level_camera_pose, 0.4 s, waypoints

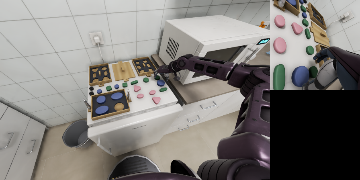R 172 446 479, 11 97 21, -87 0 49, 65, tips 13 0 105, 20 78 105, 5 79 105, -8 34 56, -18 33 50. Base. Camera 511, 0 77 64, 100 0 0
R543611370511597521413500549065t500500500i500500500m500500500r500500500l500500500 B500500500

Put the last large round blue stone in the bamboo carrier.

R546612371512597521413500549065m500501500 B501500500
